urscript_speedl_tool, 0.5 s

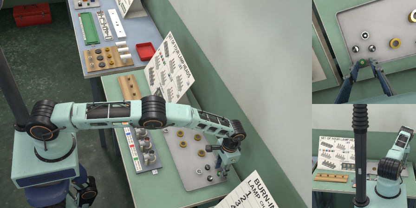R 329 1146 677, 0 100 0, -29 0 96, 40. Base. Camera 1182, 3 73 68, 100 -4 0

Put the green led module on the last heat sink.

speedl(in_tool([-0.001, -0.001, 0.008, 0.00, 0.00, 0.00]), a=5)
rq_move(182)
set_base([0.000, 0.000, 0.000])
